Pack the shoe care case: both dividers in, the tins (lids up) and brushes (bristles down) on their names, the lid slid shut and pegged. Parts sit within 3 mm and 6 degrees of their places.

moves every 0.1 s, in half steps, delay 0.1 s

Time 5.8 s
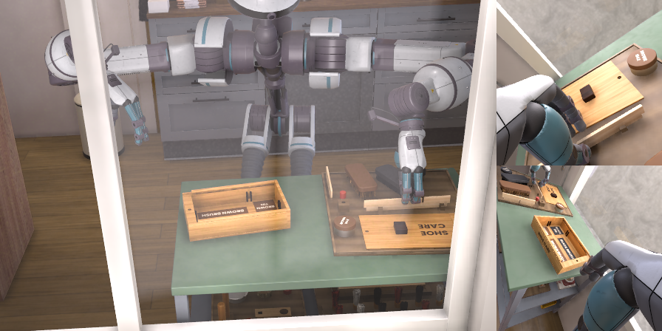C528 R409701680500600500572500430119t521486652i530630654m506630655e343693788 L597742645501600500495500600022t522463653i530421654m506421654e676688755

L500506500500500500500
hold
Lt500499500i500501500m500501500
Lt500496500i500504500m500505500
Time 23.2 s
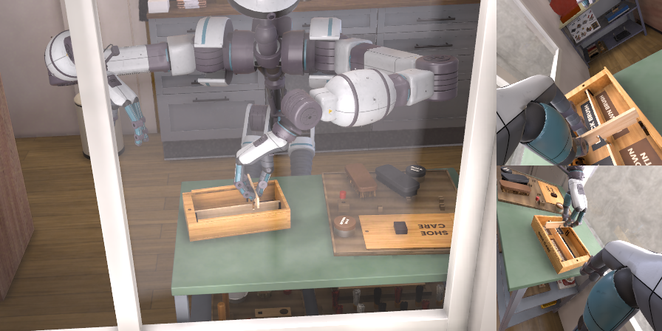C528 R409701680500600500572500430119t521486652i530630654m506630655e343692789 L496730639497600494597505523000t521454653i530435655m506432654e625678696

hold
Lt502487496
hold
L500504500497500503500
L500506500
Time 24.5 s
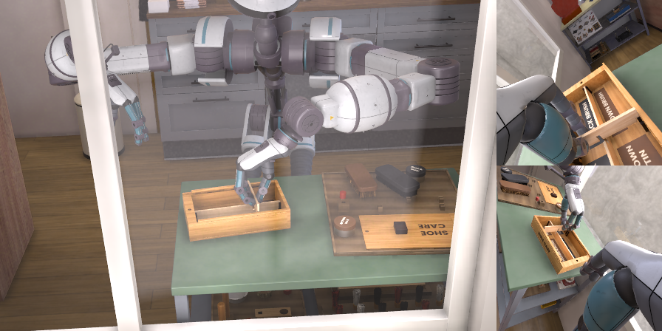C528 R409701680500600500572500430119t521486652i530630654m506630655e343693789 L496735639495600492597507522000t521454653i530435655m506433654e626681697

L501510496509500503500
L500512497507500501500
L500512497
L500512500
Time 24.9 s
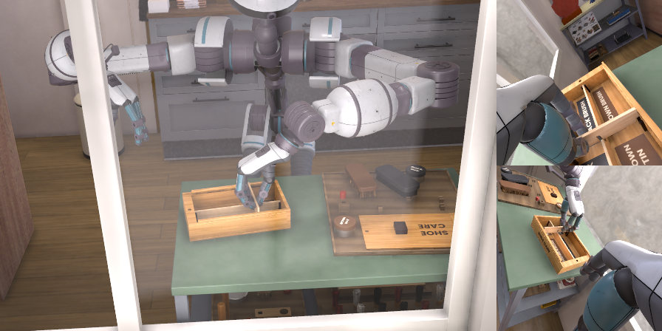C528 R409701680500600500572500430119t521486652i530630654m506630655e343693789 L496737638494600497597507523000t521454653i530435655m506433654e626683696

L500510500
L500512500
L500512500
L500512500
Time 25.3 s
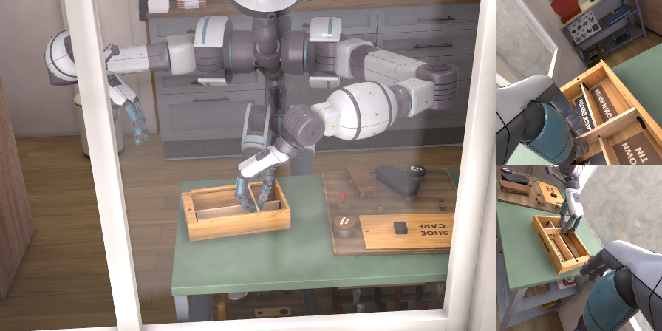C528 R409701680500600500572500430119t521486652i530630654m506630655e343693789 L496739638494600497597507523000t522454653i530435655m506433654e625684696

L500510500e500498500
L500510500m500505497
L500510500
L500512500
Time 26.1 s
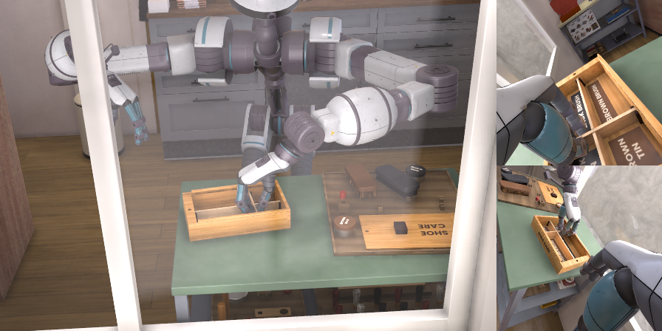C528 R409701680500600500572500430119t521486652i530630654m506630655e343693789 L496744638494600497597507523000t521454653i530435655m505433654e625686696

L500500500
hold
hold
hold
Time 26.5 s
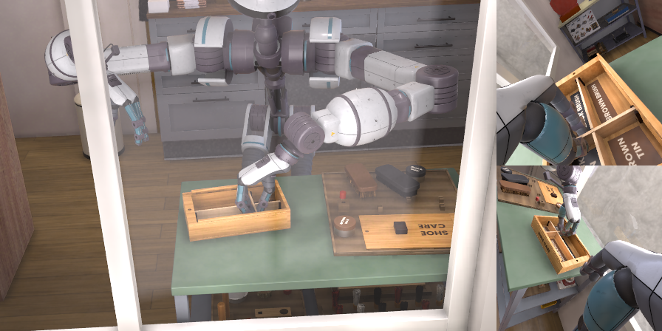C528 R409701680500600500572500430119t521486652i530630654m506630655e343693789 L496744638494600497597507523000t521454653i530435655m505433654e625686696

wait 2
Lm501505498
Lt501494498i499504498m500502499
Lt500501500i500499500m499500500
Lm500499500
hold
Lt500501500i500499500m500499500
Li500498500m500498500
Lt500505500i500494500m500494500
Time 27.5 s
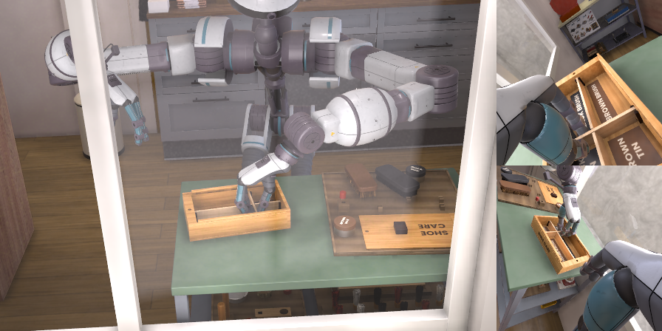C528 R409701680500600500572500430119t521486652i530630654m506630655e343693789 L496744638494600497597507523005t521457653i530432655m505431654e625686696

Lt500506500i500491500m500494500
Lt500504500
Lt500501500m500498500
L500494500t500499500
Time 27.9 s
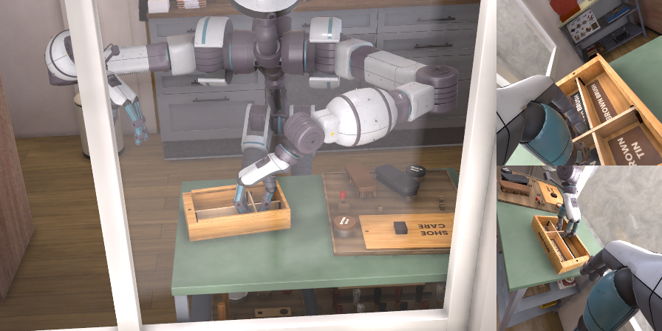C528 R409701680500600500572500430119t521486652i530630654m506630655e343693789 L496744638494600497597507523017t521462653i530424655m505425654e625686696

L500488500
L500472500
L500454500
L500442500
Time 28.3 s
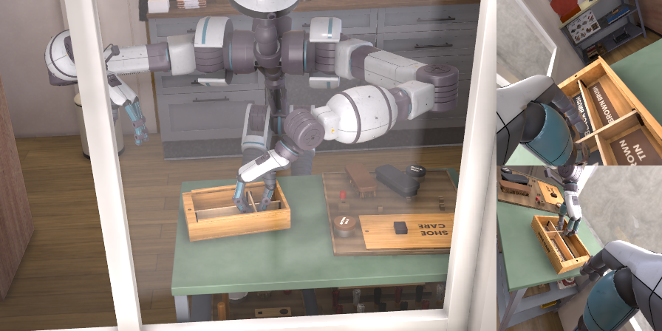C528 R409701680500600500572500430119t521486652i530630654m506630655e343693789 L496739638494600497597507523016t521461653i530423655m505424654e625684696

L501440501e500472503
L500452500e500474503
L500464500
L500484500
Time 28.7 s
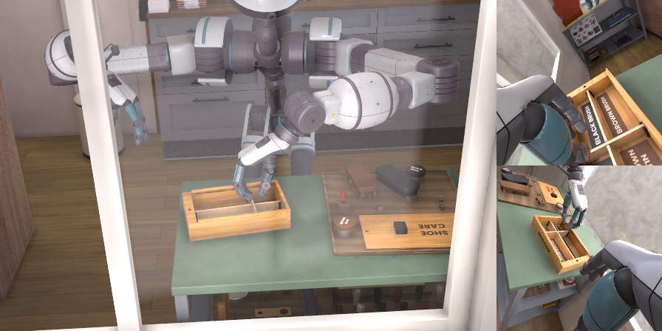C528 R409701681500600500572500430119t521486652i530630654m506630655e343693789 L496729638494600497597507523016t521461653i530423655m505424654e625679696

hold
hold
hold
Lt500502501i499497501
Lt500514503i498483503m501509493
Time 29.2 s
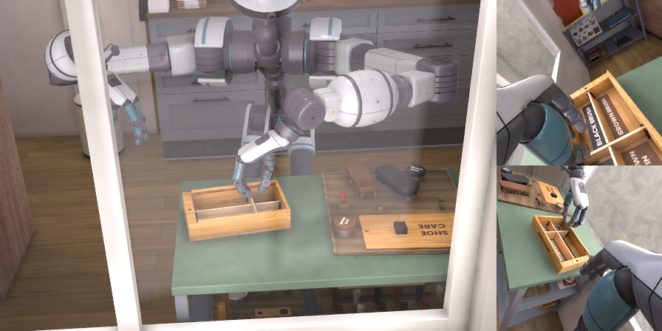C528 R409701680500600500572500430119t521486652i530630654m506630655e343693789 L496728638494600497597507523017t521461653i530423655m505424654e625679696

Lt500532503i495464502m502522469
Lt501541500i494456498m502518453
Lt501538496i494466495m502507454
Lt500524495m501500472
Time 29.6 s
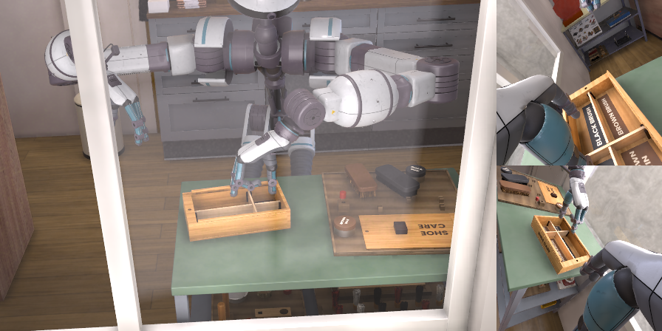C528 R409701680500600500572500430119t521486652i530630654m506630655e343693789 L496728638494600497597507523071t522503655i524377655m508445606e625679696

Li498494498m501501488
Lm500501495
Lt500497501i499500500
L506498497504500501500t500492501i499504501
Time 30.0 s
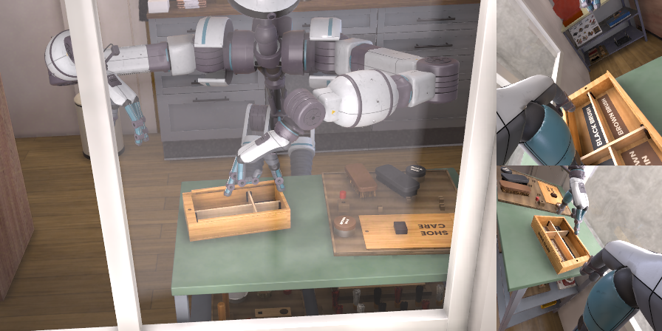C528 R409701680500600500572500430119t521486652i530630654m506630655e343693789 L496728638494600497597507523085t521513652i522371653m508445593e625679696

L517498494507498501500t500489501i500507501
L538500484514494505500t500489500i500509501
L563500475521492507500t500490500i500510501e526518514
L584500464530490509500t500489500i500510500e534526519
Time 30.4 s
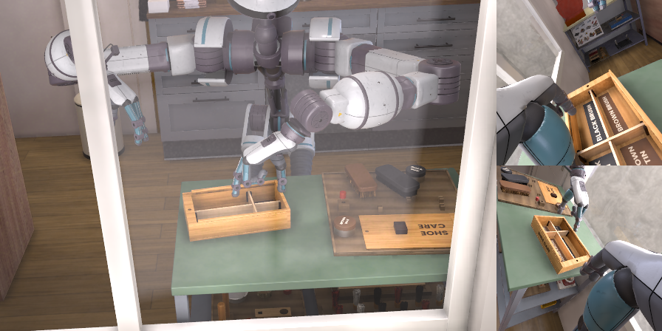C528 R408701681500600500572500430119t521486652i530630654m506630655e343693789 L501727636492600504596507526067t521501653i521380654m508445593e627681697

L595498459534488511500t500489500i500511500e530524518
L601500459536488512500t500493500i500510500e529530516
L601498459536488512500t500495500i500505500e523524517
L603502460536488509500t500497500i500505500e514524508
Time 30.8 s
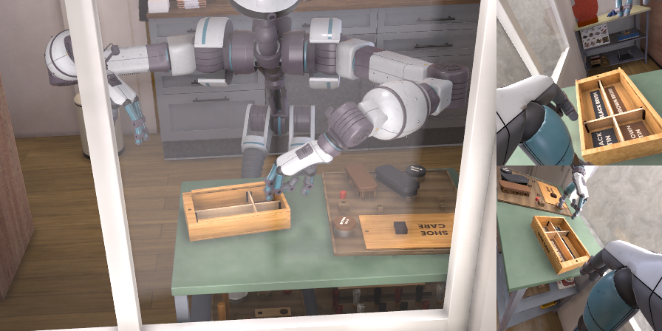C528 R409701680500600500572500430119t521486652i530630654m506630655e343693788 L522727628481594529593507536049t521489653i521394655m508445593e634688701

L601498459536486509500t500497500m500500499e510518507
L600508460538486509500t500499500i500501500m500501500e503524500
L600500457537488511500t500498500i500503500e497516500
L593514464533490509500t499500500i500501500e493518496
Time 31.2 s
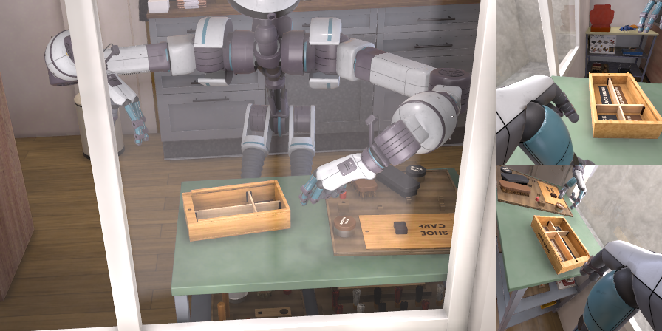C528 R409701680500600500572500430119t521486652i530630654m506630655e343693789 L542726621471582550588503546045t521487653i521397655m508446593e636692702

L580526469528490508500t500501500e490522493
L553538479520494505500t500501500e489524492
L524536490510498501500m500499500
L503524497
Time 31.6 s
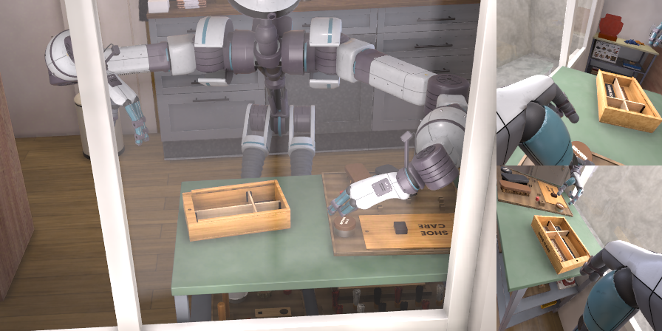C528 R409701680500600500572500430119t521486652i530630654m506630655e343693789 L554732616464572559586501551045t521487653i521398655m508446593e634696701

L499510501
hold
hold
L500502500
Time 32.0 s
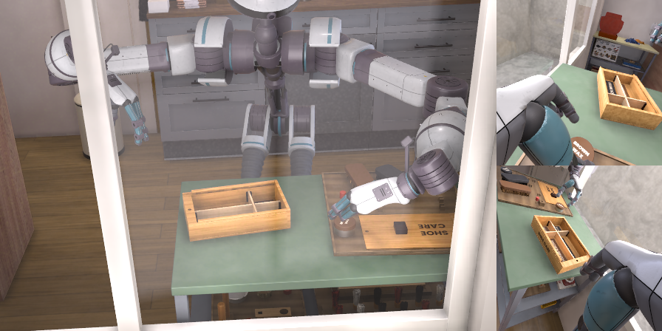C528 R409701681500600500572500430119t521486652i530630654m506630655e343693789 L554733617465573559586500551045t521487653i521398655m508445593e634696701

L500510500
L500520500500498500500
L501534499
L501542499
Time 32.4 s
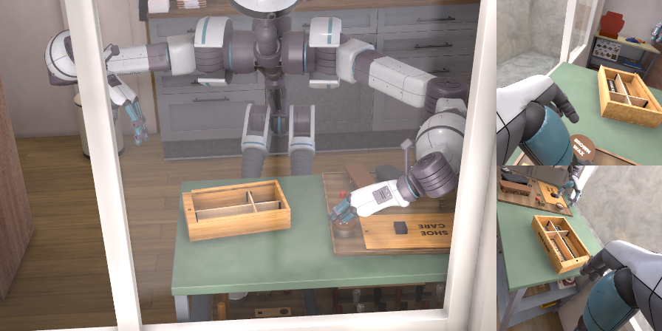C528 R409701680500600500572500430119t521486652i530630654m506630655e343693789 L554737616465573559586500552045t521487653i521398655m508445593e634698701

L500538500499500499500
L500528500
L500512500
hold
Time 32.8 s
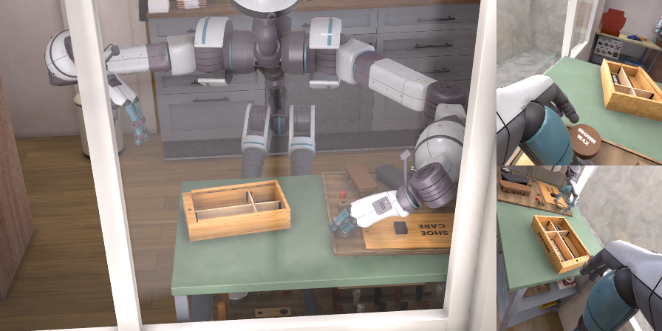C528 R409701680500600500572500430119t521486652i530630654m506630655e343693789 L554743616465573559586500552045t521487653i521398655m508445593e634701701

L500500500
Lt500496500i500503500
Lt500493500i500507500
Lt500490500i500510500
Lt500489500i501511500
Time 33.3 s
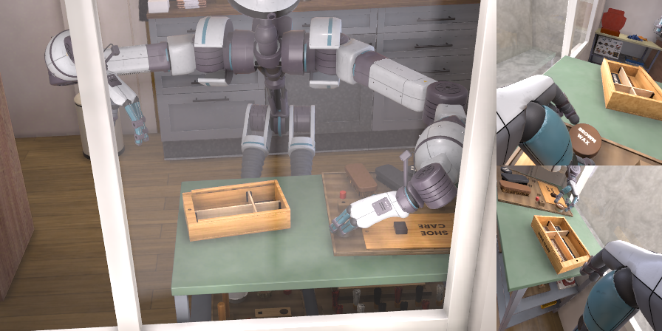C528 R409701680500600500572500430119t521486652i530630654m506630655e343693789 L554743616465573558586500552036t521481653i522404655m508445593e634701701

Lt500499500i500502500
Lt501495499i501506499m500500498
Lt501488498i501513498m500501496
Lt501482497i502517497
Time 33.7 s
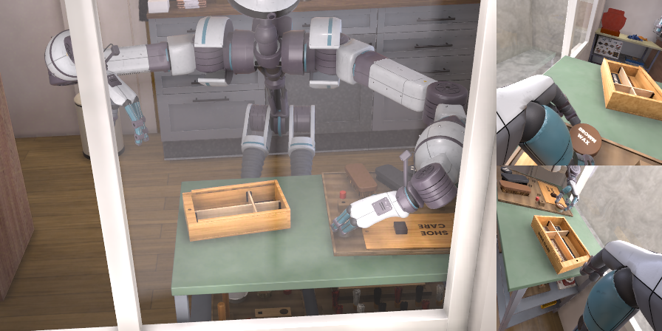C528 R409701680500600500572500430119t521486652i530630654m506630655e343693789 L554743616465573558586500552031t522478653i522408654m508445591e634701701

Lm500500496
Lt501481497i502519497m500500496
Lm500500496
Lm500500496
